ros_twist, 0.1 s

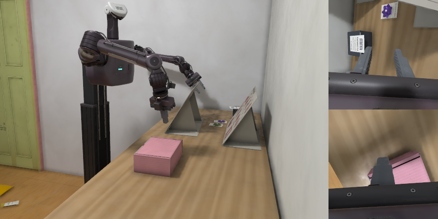R 574 -251 157, 3 31 -95, 99 -10 0, 0. L 444 503 194, 71 -12 -70, -70 -22 -68, 40. Base. Camera 1186 -1352 503, -48 85 -23, 87 49 2

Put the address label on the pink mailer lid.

right_twist: {linear: {x: -0.004, y: 0.001, z: 0.003}, angular: {x: 0.00, y: 0.00, z: 0.00}}
right_gripper: {position: 0.000}
left_twist: {linear: {x: 0.220, y: 0.064, z: -0.057}, angular: {x: -0.11, y: -0.42, z: -0.14}}
left_gripper: {position: 0.040}
cmd_vel: {linear: {x: 0.000, y: 0.000}, angular: {z: 0.00}}
